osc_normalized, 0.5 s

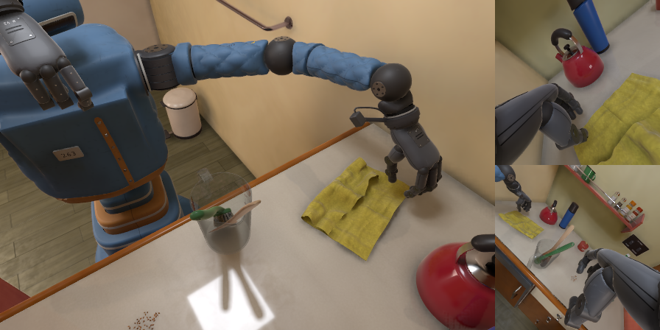R 410 80 315, 0 0 -100, 94 35 0, 28, tips 17 16 108, 27 77 109, 6 44 75, -13 40 66. L 621 645 60, 1 0 -100, -97 -25 -1, 28, tips 17 -25 123, 26 -69 125, 6 -69 124, -15 -70 121. Camera 897 199 602, -64 22 -74, 38 92 -5

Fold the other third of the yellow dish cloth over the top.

[0.000, 0.000, 0.000, 0.000, 0.000, 0.000, 0.41, 0.000, 0.000, 0.000, 0.000, 0.000, 0.000, 0.000, 0.000, 0.000, 0.000, 0.000, 0.000, -0.003, 0.017, -0.022, -0.001, 0.002, 0.074, 0.41, 0.000, 0.000, 0.000, 0.000, 0.000, 0.000, 0.000, 0.000, 0.000, 0.000, 0.000, 0.000]
